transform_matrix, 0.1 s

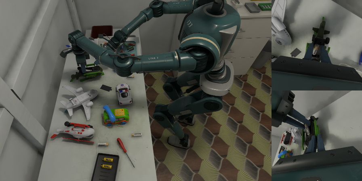R 590 197 825, 45 74 -50, 56 -67 -49, 6. L 626 280 840, 2 4 -100, 58 -82 -2, 24. Base. Camera 77 891 1614, 22 -58 -79, -93 -36 0
right matrix: 0.700 0.558 0.446 0.590 0.062 -0.670 0.740 0.197 0.712 -0.490 -0.503 0.825; gripper: 0.006
left matrix: 0.817 0.576 0.021 0.626 0.575 -0.817 0.040 0.280 0.040 -0.020 -0.999 0.840; gripper: 0.024
base: 0.000 0.000 0.000

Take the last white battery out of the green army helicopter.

right matrix: 0.700 0.558 0.445 0.590 0.062 -0.669 0.741 0.197 0.711 -0.491 -0.503 0.826; gripper: 0.000
left matrix: 0.817 0.576 0.022 0.626 0.575 -0.817 0.040 0.280 0.041 -0.020 -0.999 0.837
